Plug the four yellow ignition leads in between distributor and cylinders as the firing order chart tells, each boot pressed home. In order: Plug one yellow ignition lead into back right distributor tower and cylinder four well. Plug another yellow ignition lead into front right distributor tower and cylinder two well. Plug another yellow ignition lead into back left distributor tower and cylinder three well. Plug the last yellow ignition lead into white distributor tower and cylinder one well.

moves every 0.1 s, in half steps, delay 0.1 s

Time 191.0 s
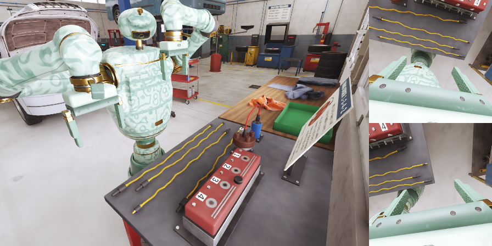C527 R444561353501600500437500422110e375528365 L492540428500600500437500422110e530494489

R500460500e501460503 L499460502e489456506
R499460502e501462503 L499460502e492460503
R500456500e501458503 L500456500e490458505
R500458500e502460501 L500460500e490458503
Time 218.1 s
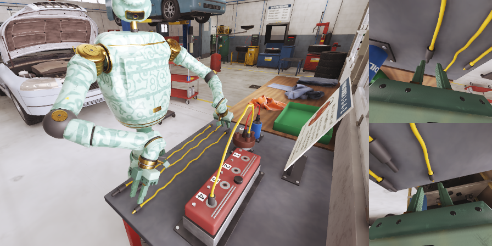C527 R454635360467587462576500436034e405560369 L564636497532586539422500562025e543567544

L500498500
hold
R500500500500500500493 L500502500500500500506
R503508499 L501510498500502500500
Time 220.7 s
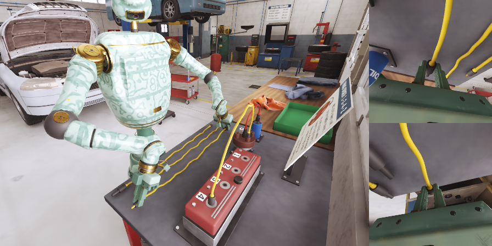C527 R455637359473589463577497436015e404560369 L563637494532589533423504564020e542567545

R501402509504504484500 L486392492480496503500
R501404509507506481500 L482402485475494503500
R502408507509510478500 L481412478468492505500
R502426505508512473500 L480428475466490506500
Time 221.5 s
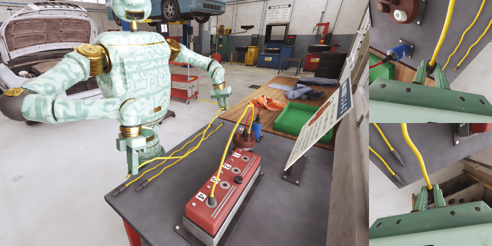C527 R456603362500596473564480426015e385541364 L556602486527596497416525549020e546552560

R511462498510516469500 L479464449463484507500
R515470495510516469500 L478472440465484508500
R521476491509518471500 L477478431465484508500
R524480488511518472500 L477482425465482508500
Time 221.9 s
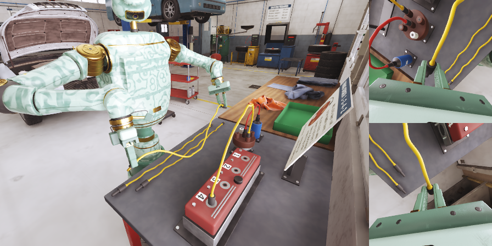C527 R458595361518596479550473418015e376536366 L552595476525594475410532531020e546552561

R526484489511520472500 L477484425467482507500
R527484487511520472500 L478484419467482507500
R527486487511520472500 L478486412467482509500
R524488488510520474500 L479488400467482509500
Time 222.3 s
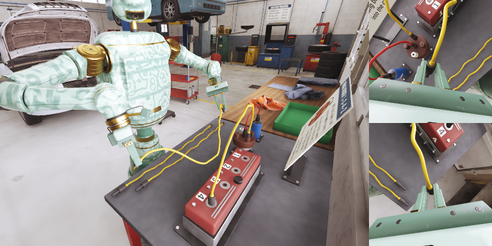C527 R464592359534592482532471410015e373534367 L548591460525587457406532511020e546558553

R523490490510520474500 L480492391469480509500
R521494491510520474500 L483496388471482508500
R520498493511520472500 L484498387472484506500
R517500496510520474500 L485500387474484507500
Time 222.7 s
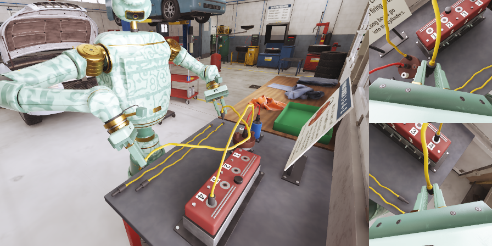C527 R469590356548586483513474404015e370534368 L544590437526577442404526491020e543568537

R516500498512520475500 L485500387474484507500
R516500498512520475500 L487500388474484505500
R514502497510520474500 L488502386474484505500
R509502499510522474500 L494506388474484507500
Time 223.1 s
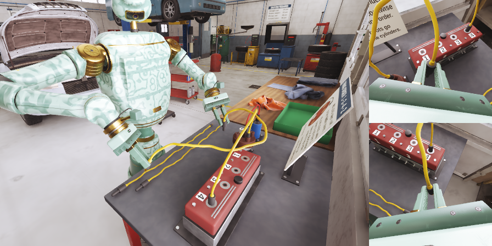C527 R473590355561578482494482402015e368533369 L542590413530567433405518475020e536575518

R505502504510522474500 L500514393474484507500
R494504510509520476500 L512524406474484507500
R484504520509516478500 L524534421474486505500e469500452
R481504521507512481500 L526534444480488503500
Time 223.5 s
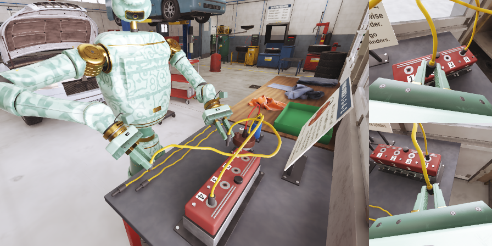C527 R474591356570567477476493403015e365533370 L542594391535556425408507462020e527577502

R484502520505510487500 L520528460486492503500
R489502511503506493500 L512518479493496502500
L505506493
hold
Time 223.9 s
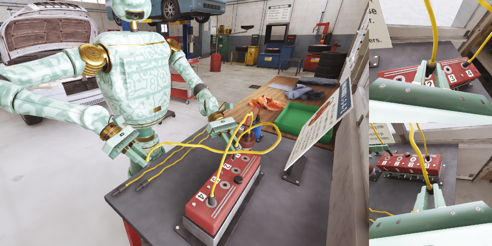C527 R470592359575561475468499405015e362530372 L547599381539549422411500455020e523577496

hold
hold
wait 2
L501506496498500499500
L504514491
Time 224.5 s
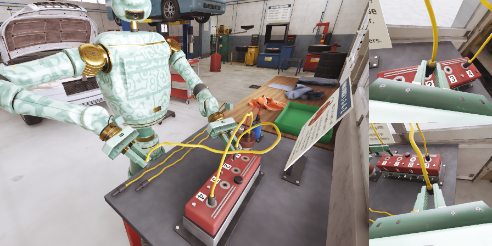C527 R470592359575561475468500405015e362530372 L547600381539549422411500455020e523577496

L506522485498500499500
L506526483
L505526487
L503522493498500499500
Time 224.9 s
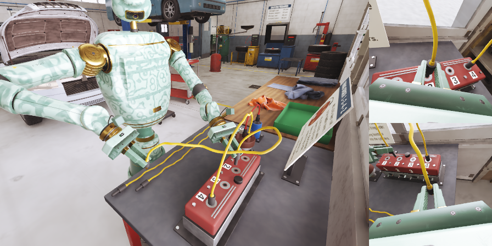C527 R470592359575561475468499405015e362530372 L548604378539548421411500455020e521576493

L501520498
L498518499
L499516502
L499514502
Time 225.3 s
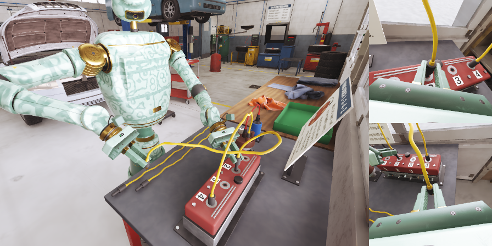C527 R470592359575561475468499405015e362530372 L548609377540547421411500455020e519577492

hold
L500508504
hold
hold
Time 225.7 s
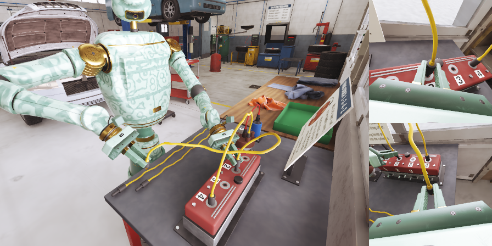C527 R470592359575561475468500405015e362530372 L548611377540546421411500455020e518577492

L499508504
L499516502
L499522502
L501526503
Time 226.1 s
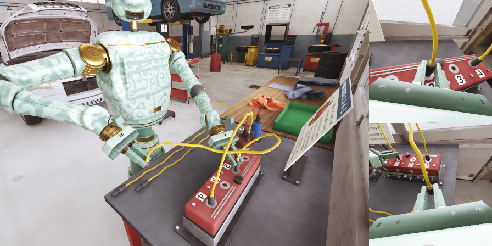C527 R470592359575561475468499405015e362530372 L548612377540546421411500455020e518577491

R502498501 L501524503
L501528503
L502536501
L502532501
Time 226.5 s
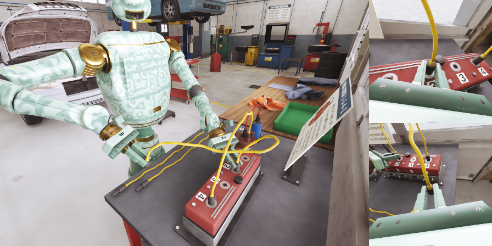C527 R470592359575561475468499405015e362530372 L548615377540545420410500455020e516578491

L501522503
hold
L501518503
L502514501
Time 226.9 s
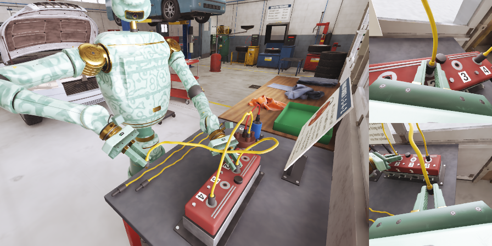C527 R470592359575561475468499405015e362530372 L548616377540545420410500455020e516578490

L502508501
L502506501
L502504501
hold
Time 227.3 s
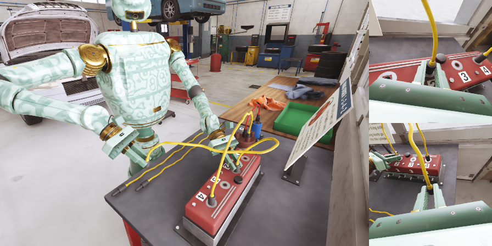C527 R470592359575561475468499405015e362530372 L548616377540546421411500455020e516578491

hold
hold
L500500500500500500500
hold
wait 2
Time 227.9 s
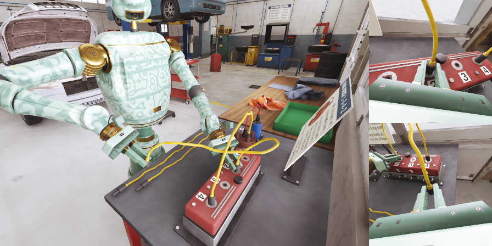C527 R470592359575561475468499405015e362530372 L548616377540546421411500455020e516578490

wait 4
L500500500500500500514
hold
hold
hold
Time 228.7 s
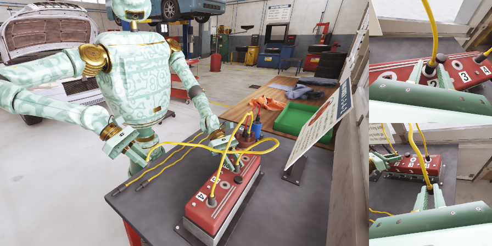C527 R470592359575561475468499405015e362530372 L548617377540546421411500455034e516578490

hold
L499498502
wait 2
R501498503 L499498504
R509494510501498503500 L490488522502500501500
R518488515502496505500 L480476546
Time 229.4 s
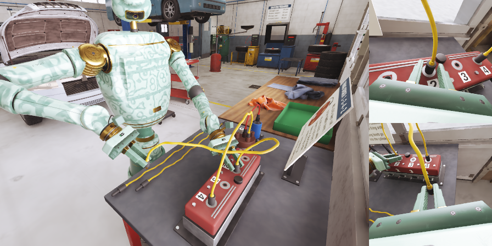C527 R470592359575561475468499405015e362530372 L548616377540546421411500455034e516578491

R523484519502496505500 L470462568506502500500
R527480523502496505500 L460450581513506499500
R547468535503492510500 L456446588522510498500
R566458551503488514500 L455448590527514496500e533500558
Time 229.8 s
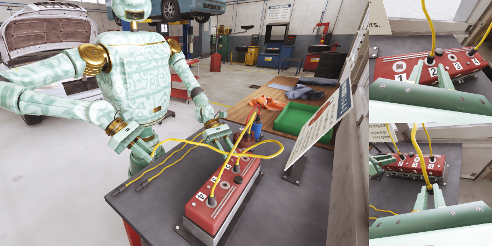C527 R475589363573564478471500404015e365533371 L542609390538550422410502457034e519584504

R577452562504486519500 L460450592529516496500
R580450565504486519500 L467454597531516497500
R577452568503488514500 L488464603531516497500
R573454571503490510500 L510476607531516497500
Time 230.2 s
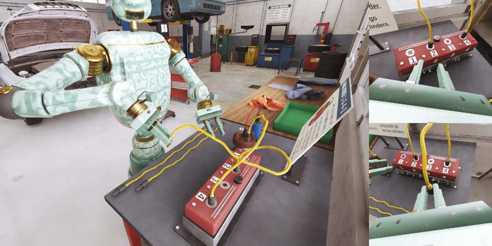C527 R490579375567573487481500402015e382542365 L533598409532564430406512468034e526584516

R571458577502494505500e618506489 L531488608531514497500
R570462580501498503500 L543496606529514496500
R570468585 L552500606527512497500
R570474587 L557502603525512497500
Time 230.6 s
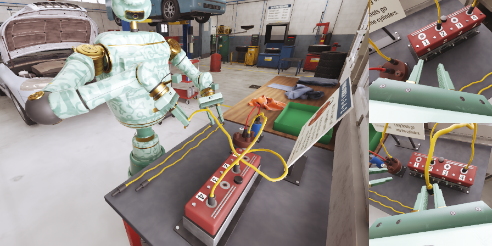C527 R505571391564577491485501401015e407545363 L538595431527577442404520482034e534578530

R570490587 L559504604525512497500
R568506586 L559504602524512499500
R568518586 L559504602524512499500
R568524584 L560504600525512497500
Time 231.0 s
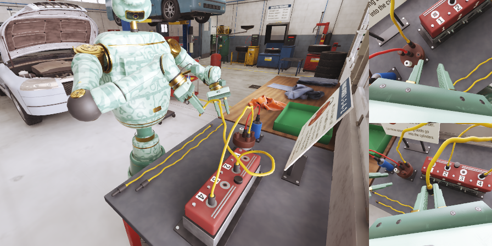C527 R519569410563577491485500401015e432546369 L550595453523585453403523494034e541569547

R567530583 L560506600525510497500
R567534583500498496500 L560506600524510499500
R563542580498494489500 L559504602524510499500
R560550572498490482500 L558504599523512496500
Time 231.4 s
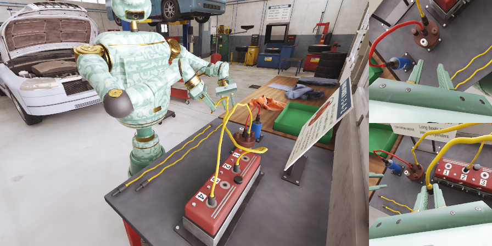C527 R534575427564577491485500401015e450549381 L562597474521592467403525507034e542557563

R547556557499486474500 L554504594522510498500
R534560539500482468500 L549504583520510497500
R533564526498480465500 L541502567516508498500
R542566520498482467500e479542516 L530500550511506498500
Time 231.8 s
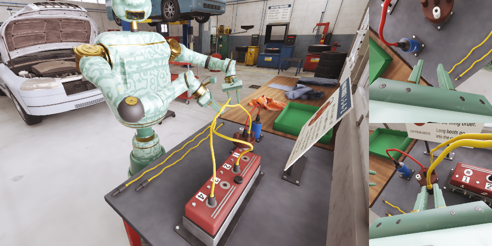C527 R544586440576565496494501400015e453560390 L574598494521596480405524518034e541547574

R554564514498488478500 L517500528507502498500
R564558507
R558544501499496497500 L499500502
R544532498
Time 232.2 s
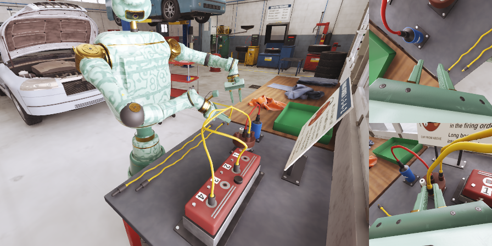C527 R556599444585553502502500400015e453566396 L578598501521597485406524522034e540544577

R521518495
hold
hold
R499500497
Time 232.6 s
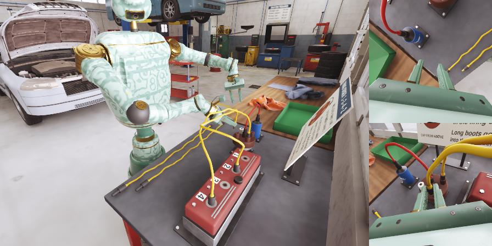C527 R562603444585552503503500400015e456566400 L578598501521597485406524522034e540544577

hold
hold
hold
hold
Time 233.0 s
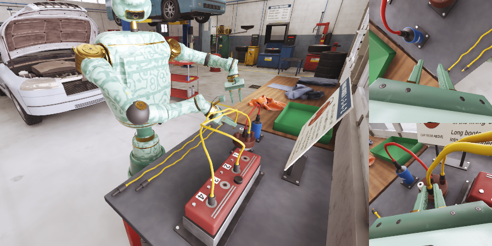C527 R562603444585552503503500400015e456566400 L578598501521597485405524522034e540544577

hold
hold
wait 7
R506502500
R513508499
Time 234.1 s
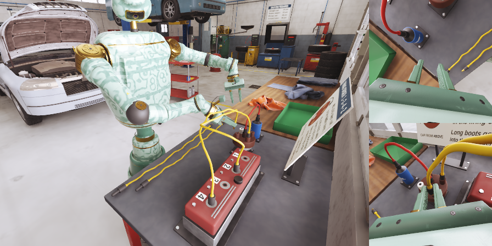C527 R562603444585552503503500400015e456566400 L578598501521597485405524522034e540544577

R518512498
R520512499
R515514499500502500500
R507516498
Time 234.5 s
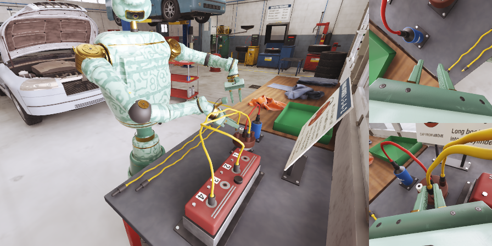C527 R566606443585552503503500400015e458566403 L578598501521597485405524522034e540544577

R502518501
R500518500
R498516499
R498514499
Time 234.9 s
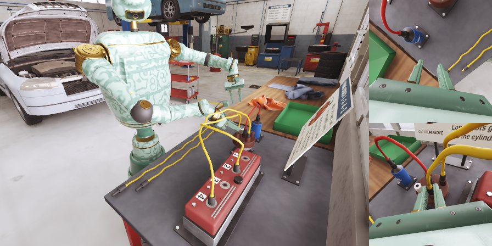C527 R567609443585552502502500400015e459567405 L578598501521597485406524522034e540544577

R499510502
R499508502
hold
hold
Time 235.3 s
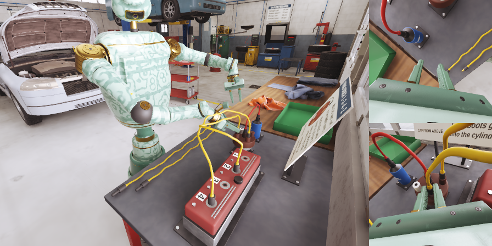C527 R567611443586552502502500400015e458568406 L578598501521597485406524522034e540544577

hold
R499510502
R499514502
R500520500e504500501
R500524500
R500528500
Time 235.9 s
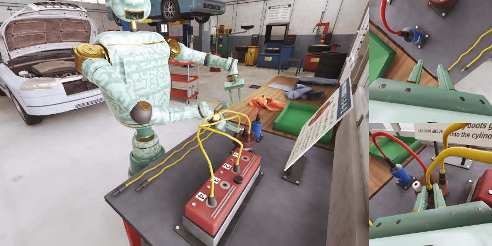C527 R567611443586551502502500400015e458568406 L577597501521597485406524522034e540544577

R500526500 L503500499
R500526500
R500524500
R500520500
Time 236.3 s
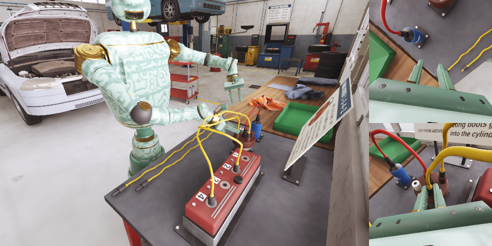C527 R567613443587550502502500400015e458569406 L577597501521596485406524522034e540544577

R500514500
R500508500
R502502501
hold
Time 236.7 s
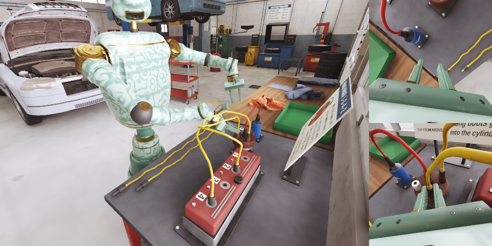C527 R567613443586551502502500400015e458569406 L578598501521597485406524522034e540544577

hold
R500500500
hold
hold
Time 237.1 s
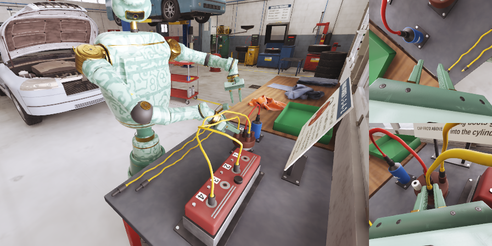C527 R567613443585552502502500400015e459568406 L578598501521597485406524522034e540544577

hold
R500500500500500500519
hold
hold
hold
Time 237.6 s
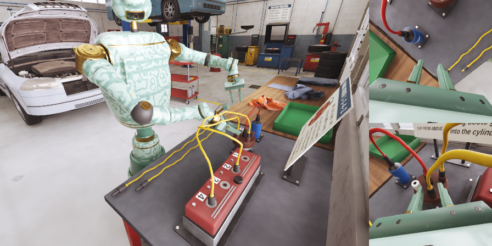C527 R567613443585552502502500400034e459568406 L578598501521597485406524522034e540544577

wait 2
R474494501 L496506505504502500500
R445488503499498502500 L495514509506504500500
R418488507495496507500 L491520512509506499500
R404490515492494514500e458504454 L490524515511506498500
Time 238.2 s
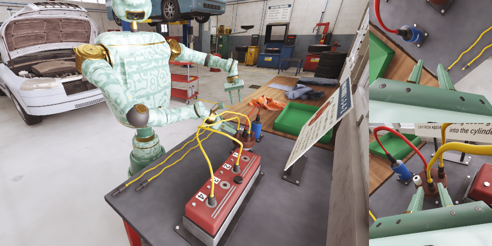C527 R559611443585553503503500400034e455570402 L577600502521597487406523525034e540545576

R397494516490490520500e465494452 L488526519513506499500
R398498510488488525500e470484454 L488526519513506499500
R409504493487488529500e479476455 L489526517513508499500
R419508477485486533500 L489526517513508499500
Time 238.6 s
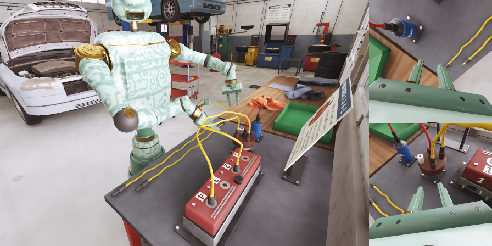C527 R538610445576565504511493401034e447569392 L575605506521598495408522531034e540546576

R426512469485486533500 L490526520513506499500
R430512465485486533500 L491524518514506497500
R431514463487486534500 L489526517514508497500
R431512461487486534500 L489526517513508499500
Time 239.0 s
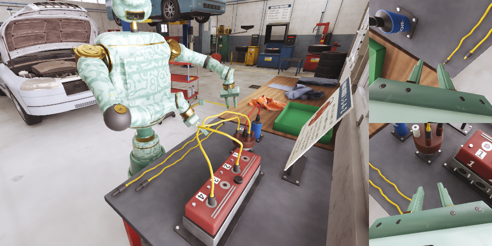C527 R523613439559581503523486404034e443563383 L573611509522597504410519538034e539548576

R432512459485486533500 L488526519513506499500
R432512459485486533500 L490526520513506499500
R434510460485486533500e494458476 L491526518513506499500
R432510459485484535500 L489526517513508499500
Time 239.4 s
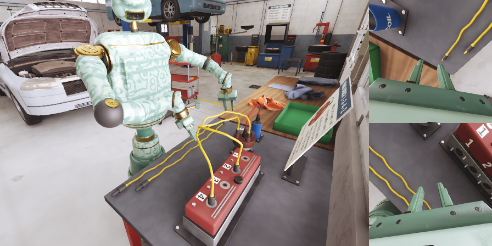C527 R509615430540592499537483408034e440556377 L571616513523597512412516545034e539550575

R433510457485486533500 L489526517513508499500
R430512458485486533500 L489526517513506499500
R429512456485486533500 L489524517513506499500
R430514454485486533500 L491524518513506499500
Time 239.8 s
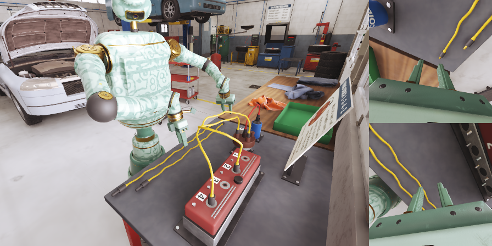C527 R495618421519598492550483415034e438549373 L568622517525595520414512550034e538553574

R429518451485486533500 L489526517513508499500
R426522448485486535500 L489526517514508497500
R423528443483486534500 L490524520514506497500
R422532440483486532500 L491524518511506498500
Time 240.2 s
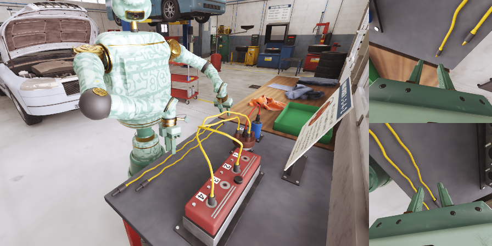C527 R481622411498598482562487423034e436545370 L566627521527592528418508556034e537556573

R420538439485486533500 L489526517511508498500
R419538437485486533500 L489524517513508499500
R424536441487486529500 L491522518513506499500
R431532446487488527500 L492520516511506500500
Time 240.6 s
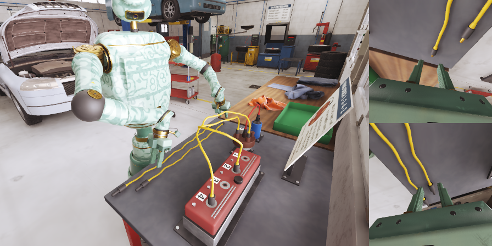C527 R465630398479593470572494431034e431546368 L564632524530589535421503561034e536558572

R446526456490490522500 L492516510509504499500
R461518468492494516500 L495512509507504498500
R479510483495496509500
R491504495
